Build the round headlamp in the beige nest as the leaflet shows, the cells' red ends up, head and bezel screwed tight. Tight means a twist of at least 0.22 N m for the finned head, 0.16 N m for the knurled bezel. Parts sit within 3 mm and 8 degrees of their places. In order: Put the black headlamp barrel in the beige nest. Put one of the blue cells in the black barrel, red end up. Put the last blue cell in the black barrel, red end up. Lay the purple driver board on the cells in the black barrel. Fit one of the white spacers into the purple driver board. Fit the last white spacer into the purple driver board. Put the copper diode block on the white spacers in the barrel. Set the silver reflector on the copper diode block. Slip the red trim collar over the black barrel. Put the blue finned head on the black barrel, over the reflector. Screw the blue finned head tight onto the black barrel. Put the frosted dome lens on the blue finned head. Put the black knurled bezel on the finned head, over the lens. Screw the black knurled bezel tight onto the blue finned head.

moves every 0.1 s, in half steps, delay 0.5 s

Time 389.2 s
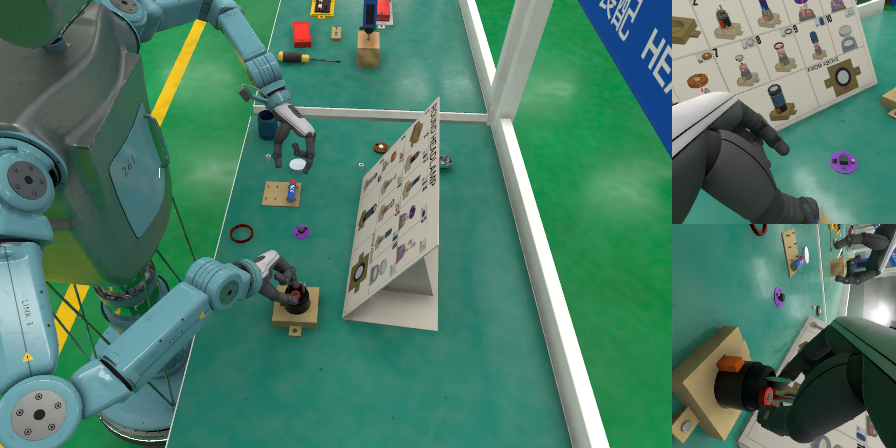C548 R485705388561580498504500600011t516528624i516564625m507545564e412660309 L480700472487584448403500525030t515485624i516423626m506456574e421642562

R499474440511534541500m500501502 L500504502t500501500i499497500m500500501
R499474440511534541500i499500500
R499476438513534539500m500500501
R497476438515532537500
R497478438519532537500
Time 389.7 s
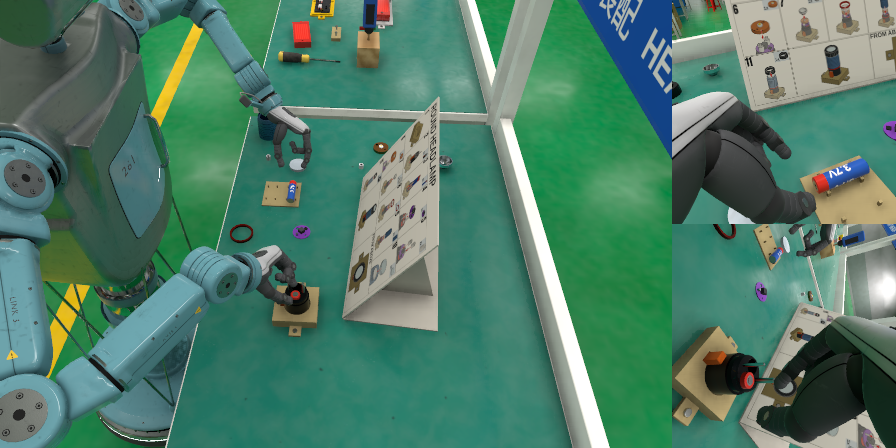C548 R483696381546589494519497598011t516528624i516566625m507543572e412653306 L478712488498582443400500504022t515480624i516429625m506456574e411642565

R497478436523532534500
R496478434527534530500
R494480434529534530500
R494480434529534530500
R495482436529532530500
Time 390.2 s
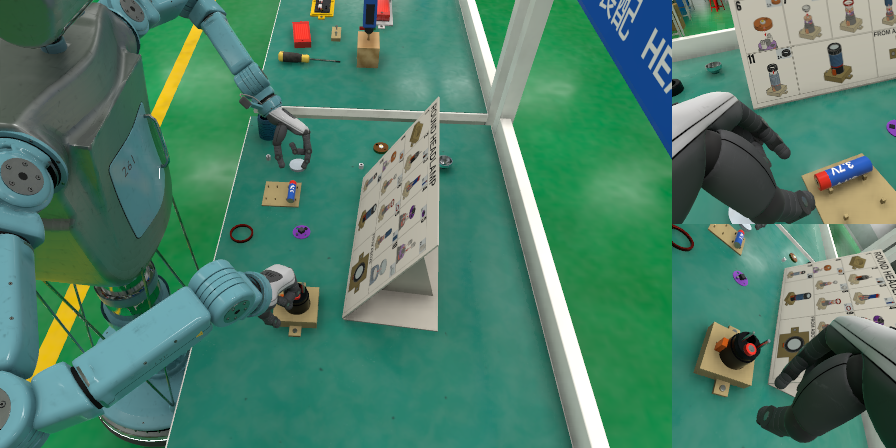C548 R481689365510599497548498587012t516528624i515566625m506544574e410644302 L478713489498582443400500504024t515481624i515426625m506456574e411642565

R497484444524528526500
R496486454520524520500
R497492470513516513500
hold
R500500498500500502500
